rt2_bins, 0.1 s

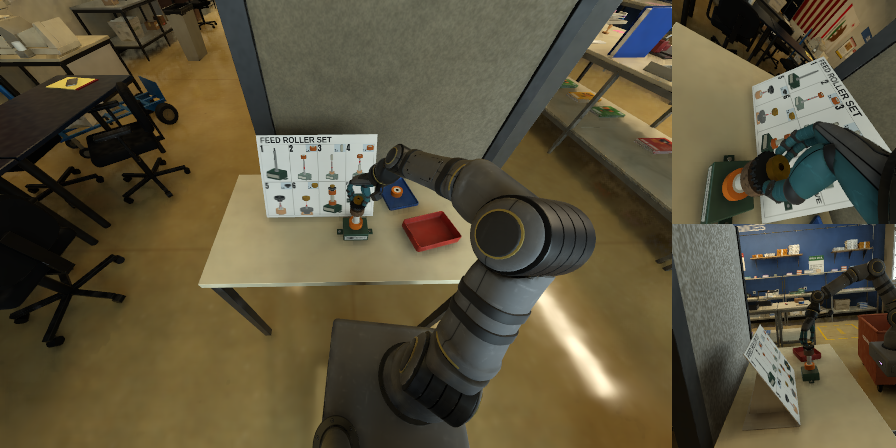R 512 143 996, -1 -2 -100, 61 80 -2, 33, tips 12 16 104, 20 62 105, 5 61 105. Base. Camera 14 166 1510, 61 6 -79, 10 -100 0

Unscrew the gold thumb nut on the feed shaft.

0 128 129 128 127 129 99 146 128 128 128 128 128 128 128 128 128 128 128 128
